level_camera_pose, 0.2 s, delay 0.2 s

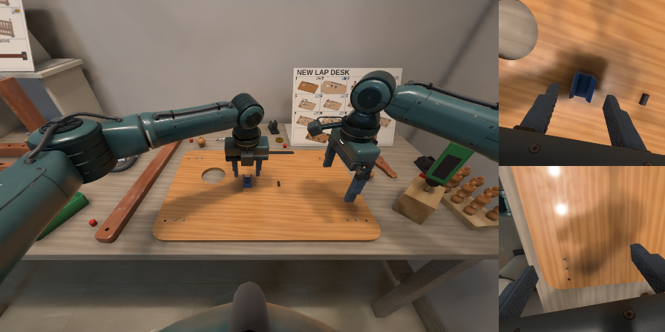R 217 329 345, 0 100 0, -10 0 100, 110. L -7 387 433, 0 99 16, 100 0 4, 53. Base. Head 0 40. Camera 459, 0 64 77, 100 0 0
R554582336500600500490500600110 L498597358500599516600500504053 B500500500 E500500

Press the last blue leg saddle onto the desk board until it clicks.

L495589343500600508595497532053
